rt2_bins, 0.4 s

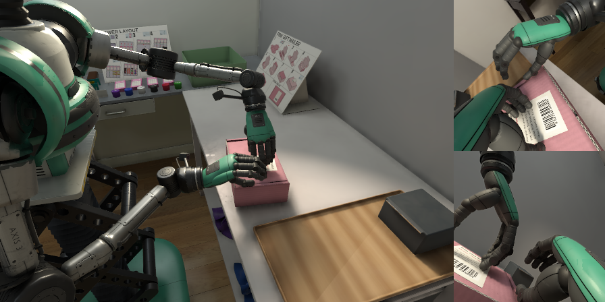R 472 -131 886, 83 -17 -52, 51 -12 85, 36, tips 16 24 125, 21 75 125, 4 76 125, -12 76 122, -27 78 109. L 505 -30 872, 3 9 -100, 13 99 9, 59, tips 15 -11 124, 21 -85 125, 4 -86 125, -13 -83 122, -28 -85 109. Base. Camera 274 -613 1346, 20 78 -59, 96 -27 -3

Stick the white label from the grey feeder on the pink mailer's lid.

0 128 128 128 128 128 128 79 128 132 128 128 128 128 128 128 128 128 128 128 128 128 128 122 157 132 128 128 128 106 128 128 128 128 129 128 128 131 128 128 128 128 128 128 128 128 128 128
